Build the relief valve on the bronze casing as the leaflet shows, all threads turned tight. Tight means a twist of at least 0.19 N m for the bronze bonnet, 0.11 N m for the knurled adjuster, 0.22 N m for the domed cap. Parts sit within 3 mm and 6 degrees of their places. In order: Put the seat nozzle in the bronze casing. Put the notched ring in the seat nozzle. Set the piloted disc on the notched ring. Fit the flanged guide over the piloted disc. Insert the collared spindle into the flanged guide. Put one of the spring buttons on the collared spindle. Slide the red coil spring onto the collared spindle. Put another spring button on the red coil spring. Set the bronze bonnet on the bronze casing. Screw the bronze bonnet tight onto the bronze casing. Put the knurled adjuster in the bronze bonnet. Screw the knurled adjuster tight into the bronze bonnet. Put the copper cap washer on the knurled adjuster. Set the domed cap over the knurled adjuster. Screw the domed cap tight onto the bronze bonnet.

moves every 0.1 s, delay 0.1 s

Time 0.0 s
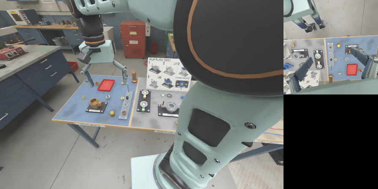C546 R463574340500600500401500489138e521503274

hold
R500497500
R500490500e500491500
R500483500e500482500
R500480500e500478500
R500482500e500480500
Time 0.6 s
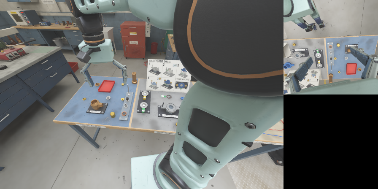C545 R462574340500600500401500489138e521503274

R500488500e500486500
hold
hold
R500500500
hold
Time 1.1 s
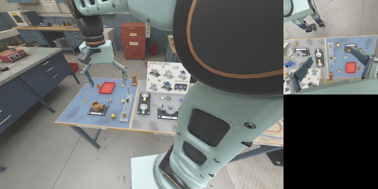C546 R463574340500600500401500489138e521503274

hold
B503498497
B512493489
B525486477
B538478465
B546473457
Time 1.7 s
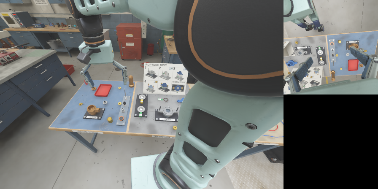C545 R463574340500600501401500489138e522503275

B547472456
B545474457
B537479465
B527485475
B513492488
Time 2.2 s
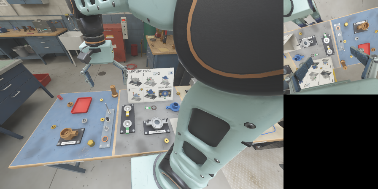C546 R463575339500600500401500489138e521504273

hold
hold
hold
hold
hold
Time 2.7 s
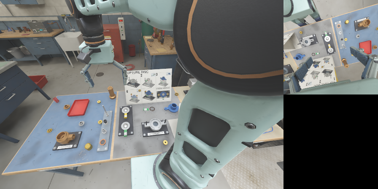C546 R463574340500600500401500489138e521503274

hold
R492508500500499500460
R483518500500498500460
R473529501500496500460
R467535501500495500460
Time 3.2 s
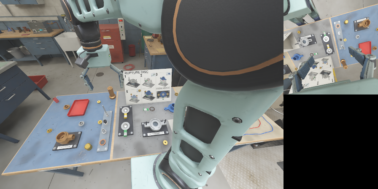C545 R456581340500600500401500486118e517504277

R464539500500494500460
R462540500500493500460
R462539500500493501460
R461540500501492501470
R462541500501492501500
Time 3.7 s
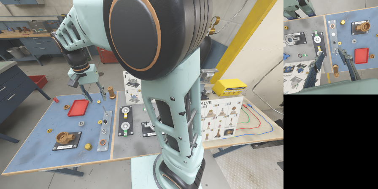C546 R436603340501600500404501473046e501511287

R463539500500493501500
R463540501500493501500
R462540501501493501500
R462539500501493501500
R462539500500493502500
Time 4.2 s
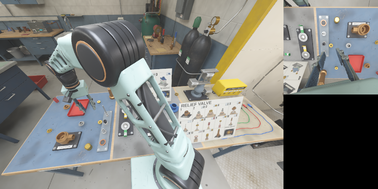C545 R415625340501600500408501461044e484523297

R463539501500493502500
R462541501501493501500
R462540500501493501500
R463539500500493501500
R467534501500494501500
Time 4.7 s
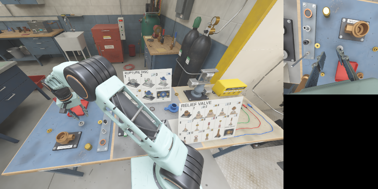C545 R395646340501600499414500449044e467543303

R473528501501495501500
R480520501501496501500
R487513501
R494506501
hold
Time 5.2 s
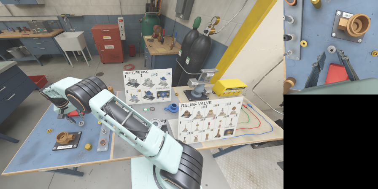C546 R386656341501600500417500444044e459555305

hold
R500500500
hold
hold
R499509500500500500492
R499519501
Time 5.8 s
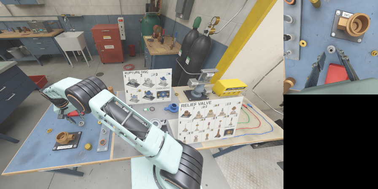C545 R386657341500600500417500444044e459556305

R499522501
R499517500
R500509500
R500503500
hold
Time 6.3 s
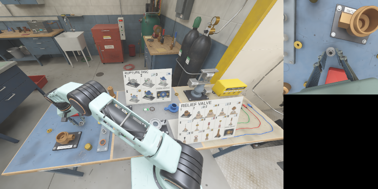C545 R385665341500600500417500444036e458560305

R500500500500500500473
hold
hold
hold
hold
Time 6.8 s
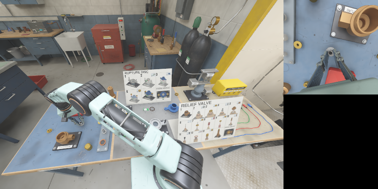C546 R385665341500600500417500444020e457560305

hold
hold
hold
R499490499
R498479497
R494467492
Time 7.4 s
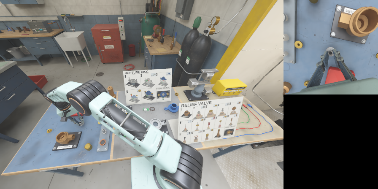C546 R385661340500600500417500444020e458558305

R491461487
R488457483
R488459482
R488465481
R490475478
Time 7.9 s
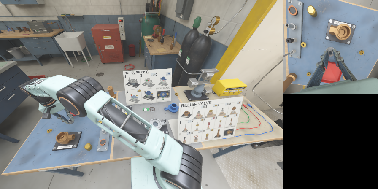C545 R379640332500600500417500444020e458551299

R491487471
R492497465
R493504465
R495507471
R497506478
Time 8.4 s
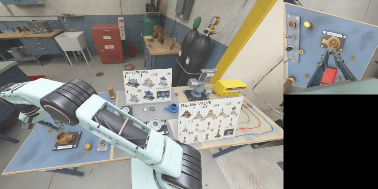C545 R375638315500600500417501444020e457548291

R498504485
R499502493
hold
hold
hold
hold
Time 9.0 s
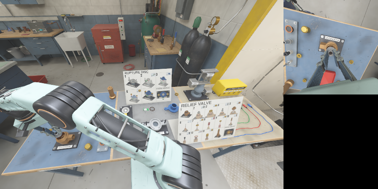C546 R374640311500600500417500444020e456548289

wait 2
R499506500
R499513500
R499514500
R499509500
R500507500
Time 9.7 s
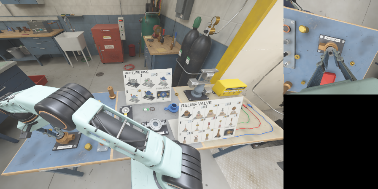C546 R374645311500600500417500444020e455550289

R500507500
R500507500
R500507500
hold
hold
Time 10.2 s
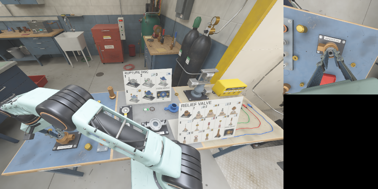C546 R374648311500600500417500444020e455552290

hold
hold
R500500500
hold
hold
R500500500500500500512
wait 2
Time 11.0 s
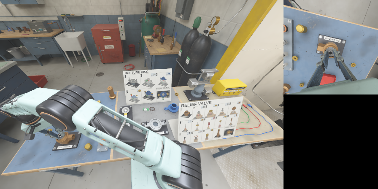C546 R374648311500600500417500444028e454552290

hold
hold
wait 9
R502494500500500500529
R507487501500501500500
R519486503500502500500
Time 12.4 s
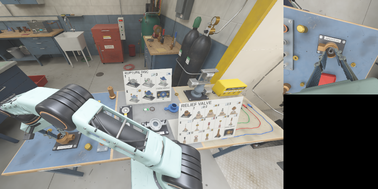C546 R375646311500600500417500445032e456549289

R532489507500502500500
R548491511500503500500
R558491513500503500500
R564492514500503500500
R565493514500504499500
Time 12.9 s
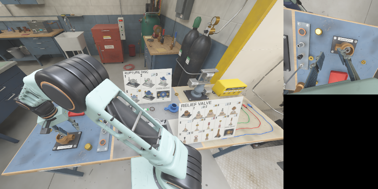C545 R401641317499600501414499449061e474527290

R565494514499504499500
R566495516499503499500
R564495516500503498500
R565495516500503498500
R565495516500503499500
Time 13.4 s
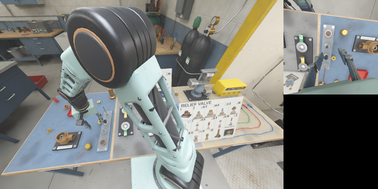C545 R437638325499600500411499455061e496513289

R564495516500504499500
R565496516499504499500
R564496516499503499500
R565495515500503498500
R565495514500503498500
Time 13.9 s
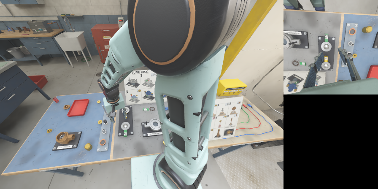C546 R472635333499600500408499461061e515506283

R564496514500504499500
R566496515500504499500
R564496517500503499500
R562497521500503498500
R560499529500504498500
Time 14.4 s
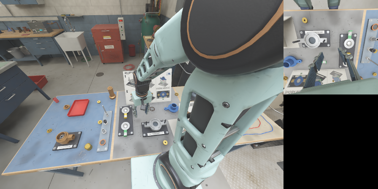C545 R507633341499600500406499467061e525504279

R557501536500504499500
R554503541500503499500
R551505543500503499500
R551507544501503498500e499514541
R552509542501504498500
